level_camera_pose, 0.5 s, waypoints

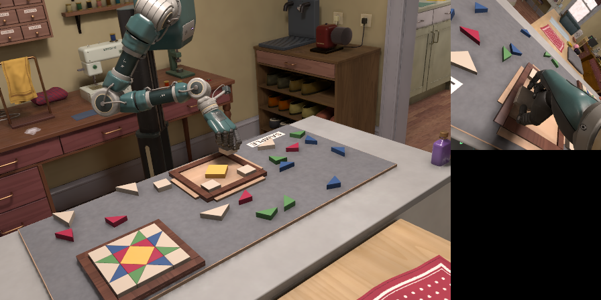R -43 604 1294, 1 100 0, 65 -1 -76, 25, tips 16 19 107, 16 74 108, 6 44 66, -10 41 59, -22 40 54. Base. Camera 664, -4 42 90, 100 9 0
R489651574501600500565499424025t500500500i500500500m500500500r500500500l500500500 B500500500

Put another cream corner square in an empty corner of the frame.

R482654575500600500558500419010t500503500i500497499m500500501
